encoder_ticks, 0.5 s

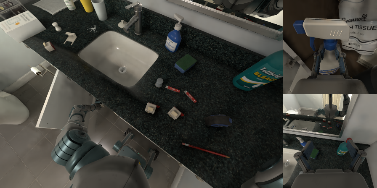R joints 146 6 -33 58 38 -103 19, 645 -107 1306, 90 11 -41, 15 -99 7, 96. L joints 35 49 -76 40 -60 -54 -6, 424 694 316, 75 61 -25, 63 -78 -1, 30. Torso joints 84. Base. Head 35 66. Camera 290 39 1335, 32 23 -92, 58 -82 0
3707,2118,1668,2706,2478,874,2266,96,2442,2611,1181,2502,1368,1436,1984,30,84,0,0,2048,2449,2803

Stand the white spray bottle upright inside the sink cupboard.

3707,2117,1668,2705,2477,875,2266,96,2454,2558,1170,2405,1342,1456,2033,0,84,0,0,2048,2449,2803
